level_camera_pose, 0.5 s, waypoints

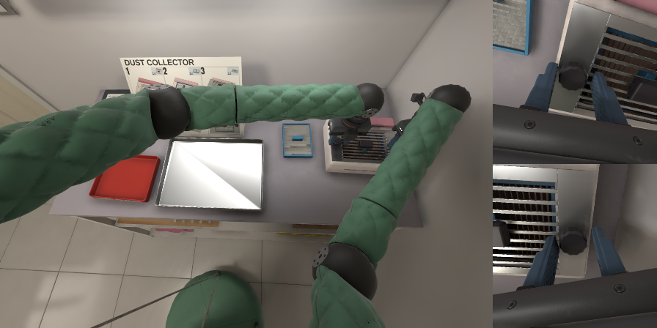R 476 676 373, -1 100 0, 98 1 19, 40. L 281 677 390, 0 100 0, 100 0 -4, 40. Base. Camera 775, -5 91 42, 100 6 0
R619669343499600500598501519040 L570669347500600500600500496040 B500500500

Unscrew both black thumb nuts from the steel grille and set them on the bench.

R619669344500600500593500463000 L570669348500600500582500443003
